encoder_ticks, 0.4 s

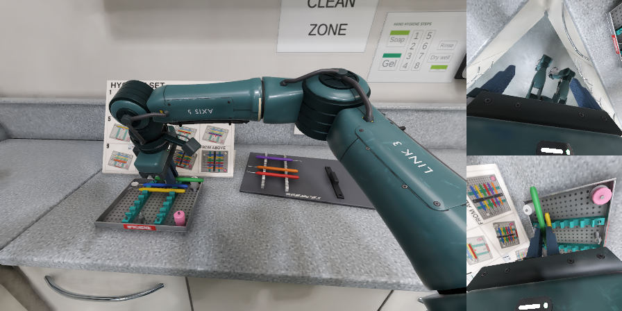R joints 113 9 -101 80 -89 89 4, 533 -16 952, 34 -16 -93, -85 38 -37, 9. L joints 154 60 -116 122 -49 100 -104, 299 245 1045, 1 0 -100, 30 -96 0, 110. Torso joints 261. Base. Head -19 28. Camera 116 -30 1217, 83 -29 -47, -33 -94 0
3330,2148,902,2961,1039,3058,2089,9,3797,2728,724,3438,1488,3190,865,110,261,0,0,2048,1828,2365

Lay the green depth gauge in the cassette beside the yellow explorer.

3310,2038,893,2854,1037,3040,2087,0,3796,2730,723,3442,1486,3187,866,110,263,0,0,2048,1828,2365
